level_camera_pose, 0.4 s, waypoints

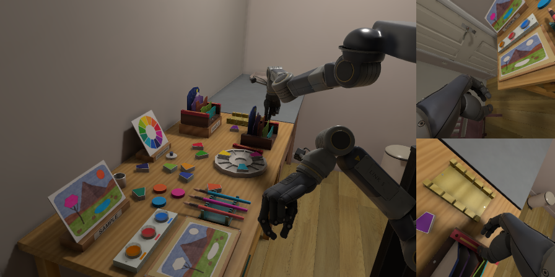R 314 549 1500, -16 88 -44, 31 47 82, 26, tips 15 26 124, 24 67 125, 6 67 125, -10 40 66, -21 39 59. L 171 467 553, -3 92 -39, 98 10 16, 12, tips 15 -33 125, 23 -60 126, 6 -61 125, -10 -40 66, -22 -39 60. Base. Camera 621, 1 41 91, 100 -4 0
R579637625484588456531547582026t500500500i500500500m500500500r500500500l500500500 L543617388497592461598510516012t500500500i500500500m500500500r500500500l500500500 B500500500

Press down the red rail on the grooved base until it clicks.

R578642625484588456531547583016t500501500i500499500 Lt499500500l501500499
